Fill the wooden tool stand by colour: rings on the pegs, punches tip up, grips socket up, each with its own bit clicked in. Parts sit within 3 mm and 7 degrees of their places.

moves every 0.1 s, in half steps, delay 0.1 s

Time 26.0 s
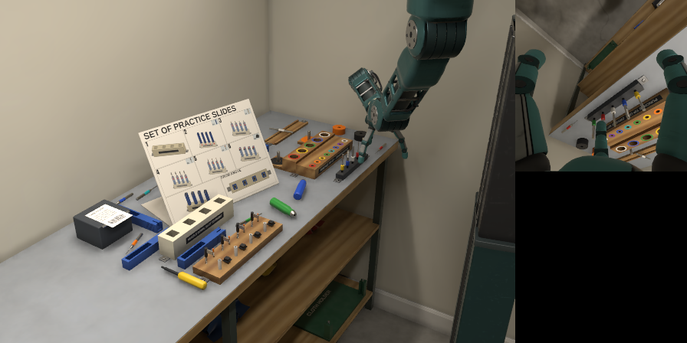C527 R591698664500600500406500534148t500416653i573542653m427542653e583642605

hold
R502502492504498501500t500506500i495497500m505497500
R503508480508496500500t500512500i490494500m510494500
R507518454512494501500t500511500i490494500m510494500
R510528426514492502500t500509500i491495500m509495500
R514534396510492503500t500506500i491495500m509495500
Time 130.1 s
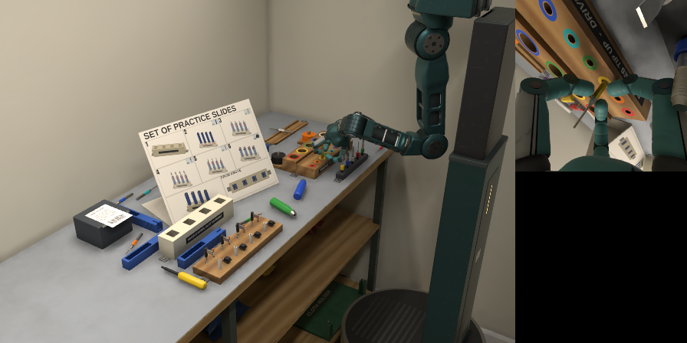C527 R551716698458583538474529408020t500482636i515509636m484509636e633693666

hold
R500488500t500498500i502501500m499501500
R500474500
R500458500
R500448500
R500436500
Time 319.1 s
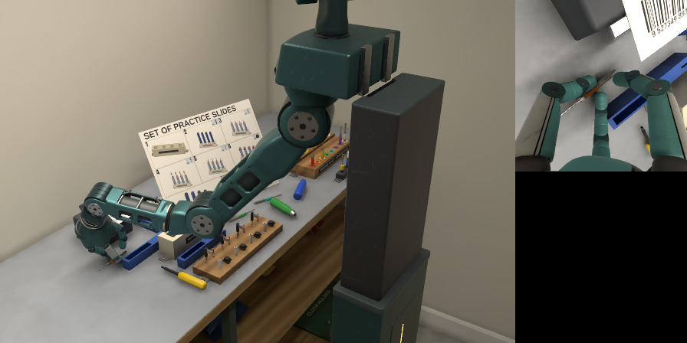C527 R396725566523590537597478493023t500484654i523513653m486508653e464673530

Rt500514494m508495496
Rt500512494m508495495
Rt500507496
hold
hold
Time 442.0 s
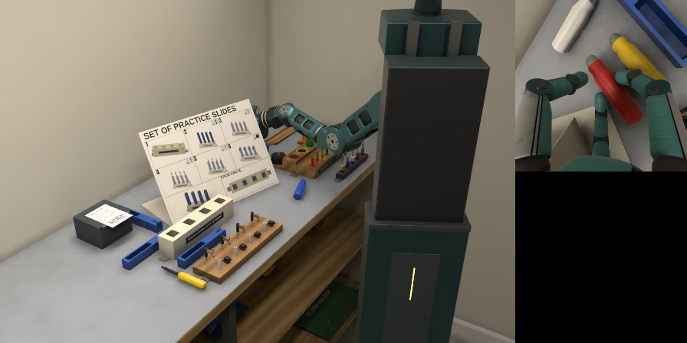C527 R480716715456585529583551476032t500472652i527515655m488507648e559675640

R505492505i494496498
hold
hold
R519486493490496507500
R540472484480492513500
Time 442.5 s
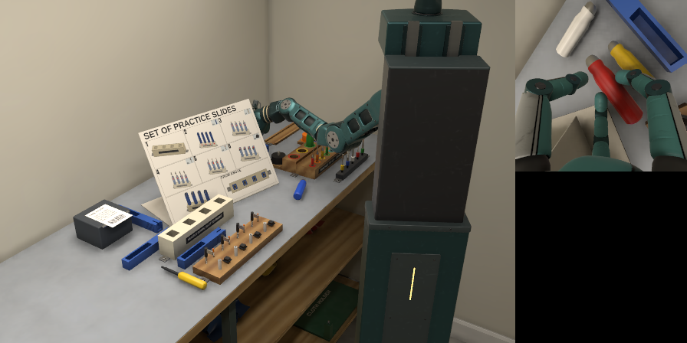C527 R481714717456585529583551476032t500472652i527515655m488507648e559674641

R563462468473484513500
R575460448473474509500
R579466433479468502500
R577476426487466496500
R578486422492468492500
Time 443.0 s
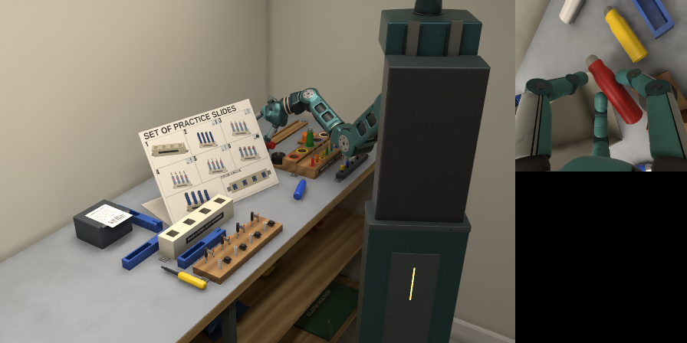C527 R496705706446584505582553479032t500472652i527516655m488507648e569679641

R578490422495468488500
R576492419499468489500
R571490416502468494500
R553492407504464501500
R530494400504458507500
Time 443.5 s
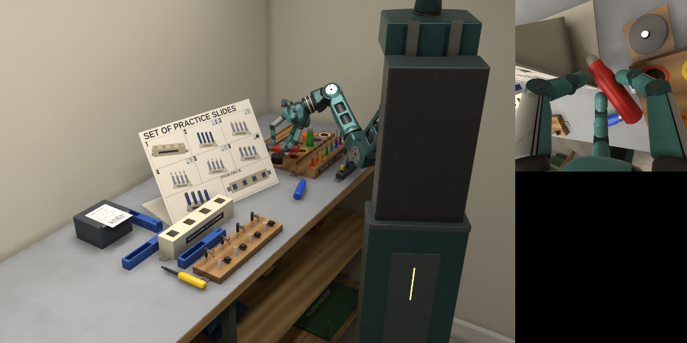C527 R515702686453588489588547502032t500472652i527516655m488507648e578686635

R495502399507450512500
R463512402508446515500
R443522407509444513500
R437530414509444511500
R436534416510446509500
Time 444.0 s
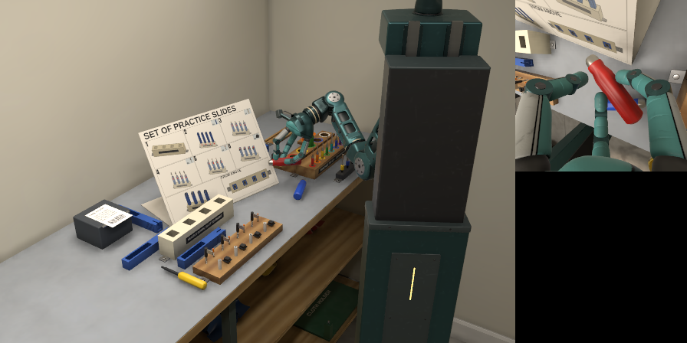C527 R513704660453585476574553540032t500472652i527516655m488507648e578691626

R441538415510448509500
R445540412510448507500
R453540416510450507500
R471542446507468504500
R489544478
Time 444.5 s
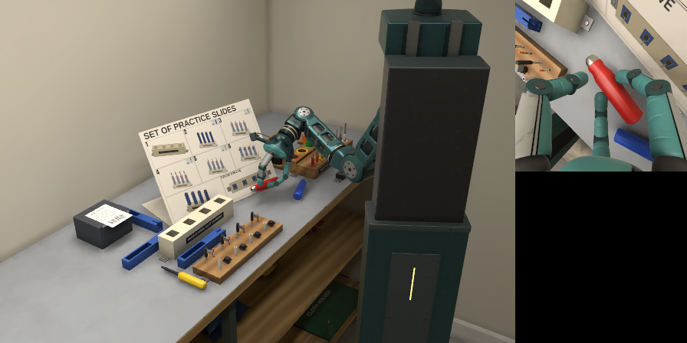C527 R498714638461585463543552574032t500472652i527516655m488507648e568690622

R501540498
R504530501
R503520503500500500500
R499512502
hold
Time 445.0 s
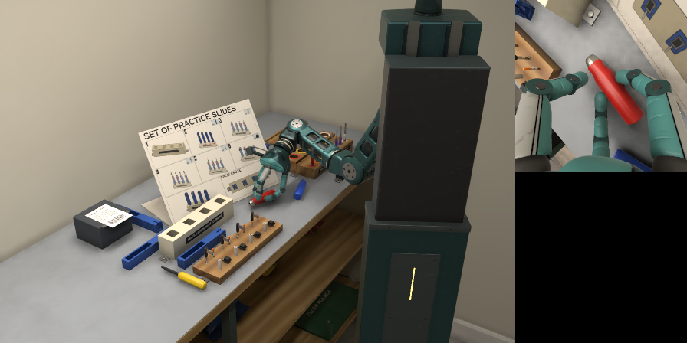C527 R497723635463585462539551577032t500472652i527516655m488507648e568690621

R500502500
hold
hold
hold
Ri504502499m496502499
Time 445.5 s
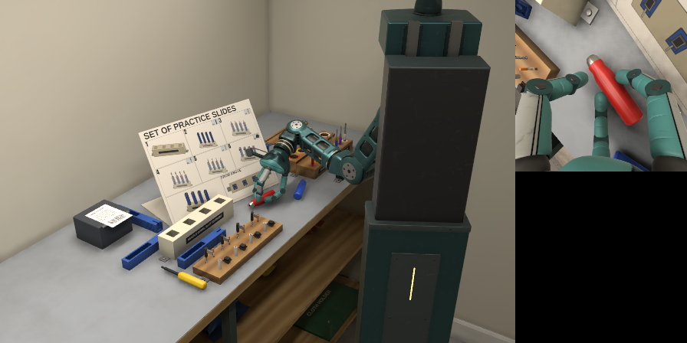C527 R497723635463585462539551577032t500472652i527516655m489507648e568690621

hold
Ri504502499
Ri504502498m496502499
Ri501501498m494503501
Ri499500499m491505504
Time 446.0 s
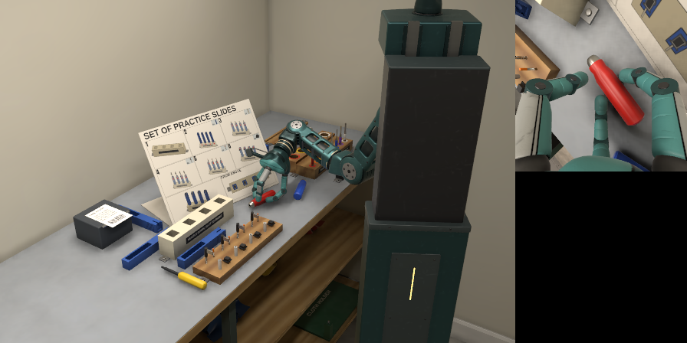C527 R497723635463585462539551577039t500472652i532518653m484509646e568690621

Rm491505504
Rm491505503
Rm493504503
Rm495503502
hold
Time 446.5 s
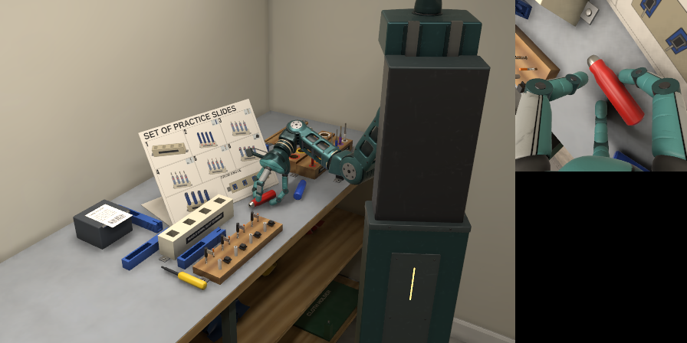C527 R497723635463585462539551577048t500472652i531518653m472516652e568690621

hold
R500482500t500496500i498499500m501499501
R499464502503500497500
R493456509521502485500
R489460518539506471500
R486466519546514461500
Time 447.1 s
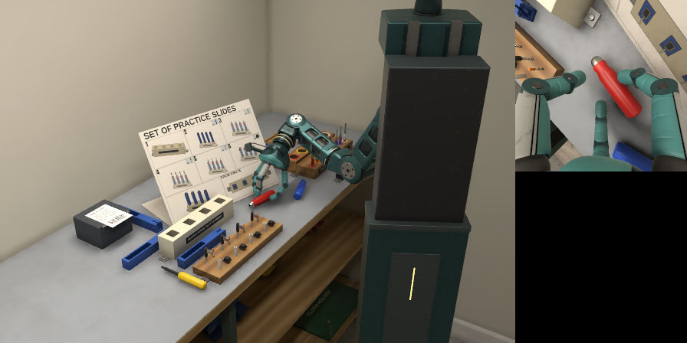C527 R497718636466588467541545579049t500468652i529517653m471517653e566689621

R489472518543524456500
R490476514538534459500
R489474511535540462500
R493474504534546468500
R497476495533550472500
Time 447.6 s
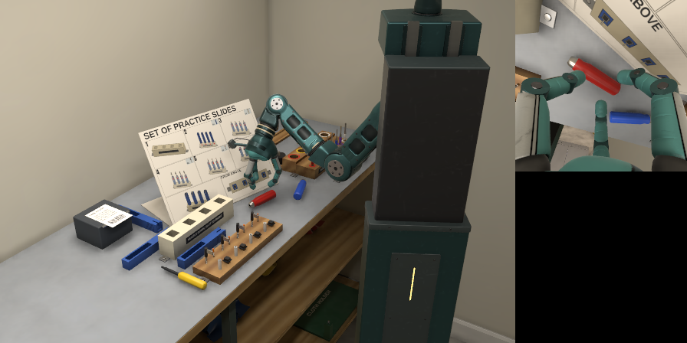C527 R495711642498600505567497574049t500468652i529517653m472516653e555685619

R504480487532554474500
R508484479531556478500
R504490476533558486500
R499498475535558495500
R488504476538554506500
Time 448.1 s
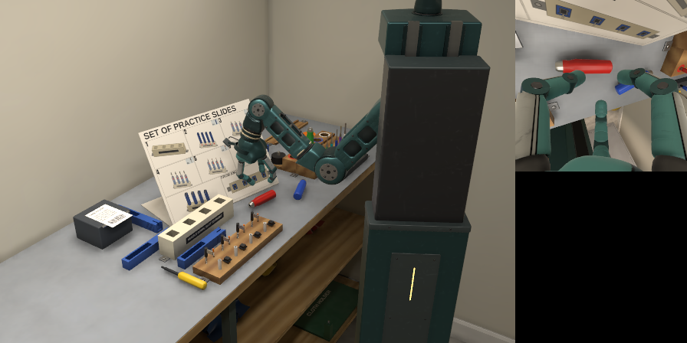C527 R496706639525594524587467536049t500468652i529517653m472516653e547683609

R483512481540548513500
R483522487536536514500
R488530492530522512500
R494522498519510507500
hold
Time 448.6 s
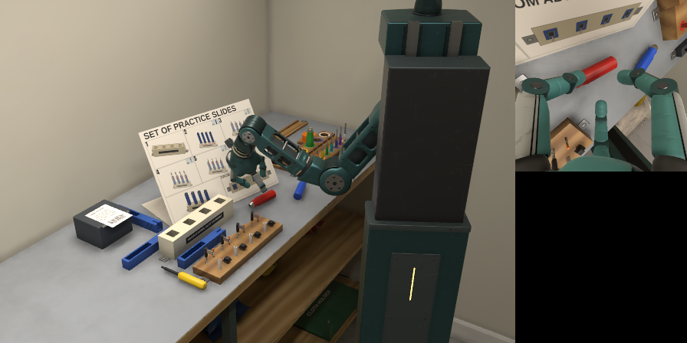C527 R492710635532585542595472485049t500468652i529517653m472516653e548686599

hold
hold
R500520500
R500538500
R502548501
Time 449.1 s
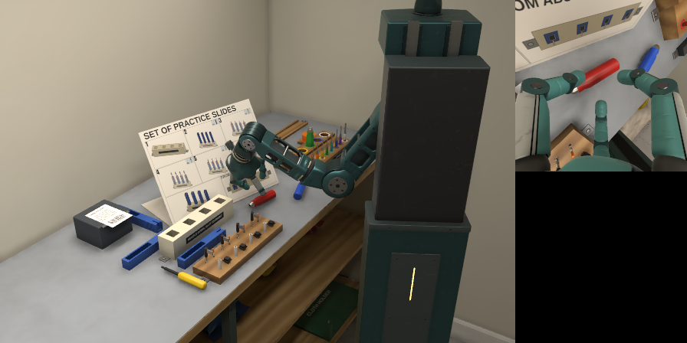C527 R492712635531584544595473483049t500468652i529517653m472516653e550687598

R500546500
R500538500
R500528500
R500518500
R500510500
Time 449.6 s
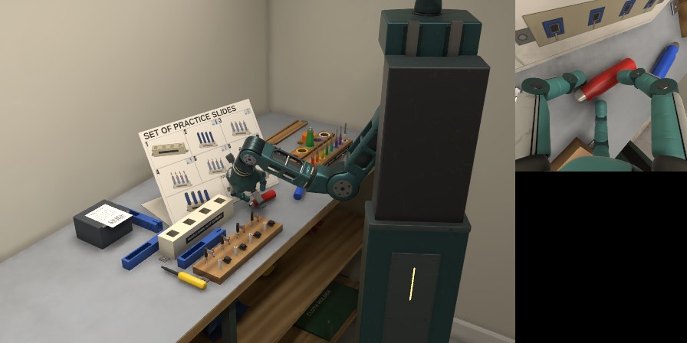C527 R492722635532584544595473483049t500468652i529517653m472516653e553689597

R500504500
hold
hold
hold
Rt500505500i495497500m505497500
hold
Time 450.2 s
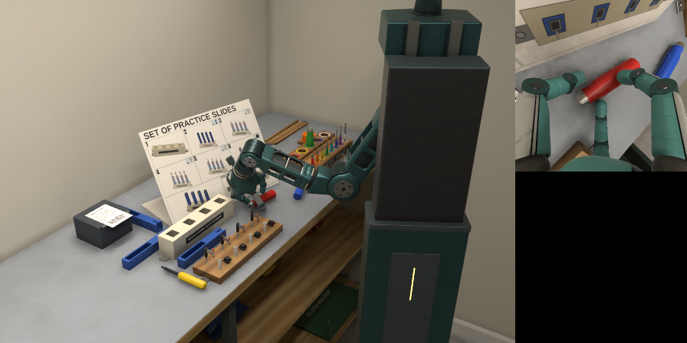C527 R492724635532584544595473483049t500468652i529516653m472516653e553689597

Rt500505500i495497500m505497500
Rt500505500i499500499m505497499
Rt500505500i500500499m505497499
Rt500505500m505497499
Rt500505500m502499500
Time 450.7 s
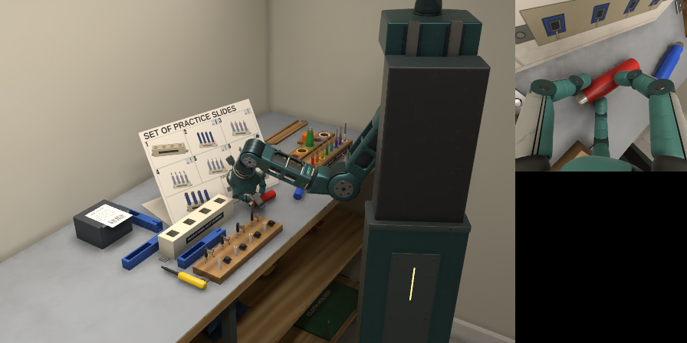C527 R492724635532584544595473483035t500477653i526515652m479512652e553689597

Rt500504498i494497498m505497498
Rt500508496i488493495m512493494
Rt500512494i483490493m517490491
Rt500510495i487492495m515491492
Rt500508496i492495497m512493494
Rt500504498i499500501m506496497
Rm506496497
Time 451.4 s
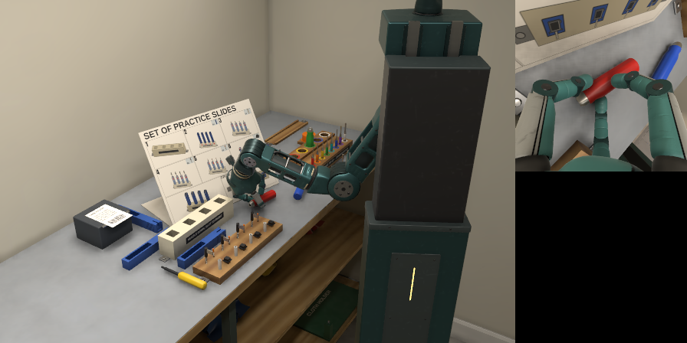C527 R492723635532584545595473483029t500478652i521512650m480511652e553689597

hold
R500498500i500500501m507495497
R500488500m507495497
R500472500m506494497
R500452500t500505498i496498498m507494496
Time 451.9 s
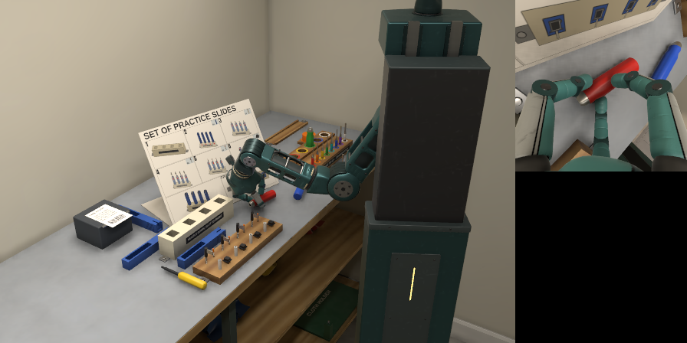C527 R492723635532584544595473483030t500478652i521512651m480511652e553689597

R500436500t500507498i494497498m508493496
R500424500i494496498m509493496
R500424500t500509497i495497498m510492495
R502434501t500510496i495497498m512491494
R500456500t500511496i495497498m513490494
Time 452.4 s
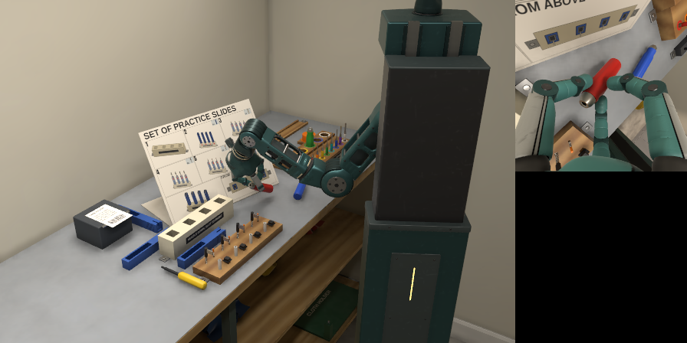C527 R492707635531584544595474484024t500478652i515509649m481511652e548686598

R500480500t500512495m514490493
R500496500i496498498m515489492
Rt500513494m516489491
Rm516489491
R511490505496504501500m516489491
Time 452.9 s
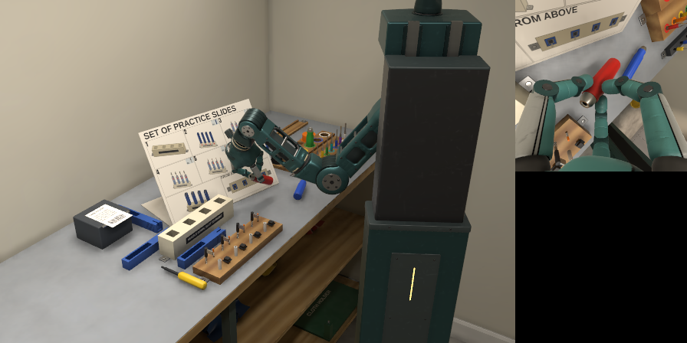C527 R492701635531584544595473483018t500479652i509505646m481511652e545684598

R529472514486508504500m516489491
R542456536477510514500m516489491
R546446567473510524500m516489491
R545446591472508527500m516489491
R541452605475506528500m516489491
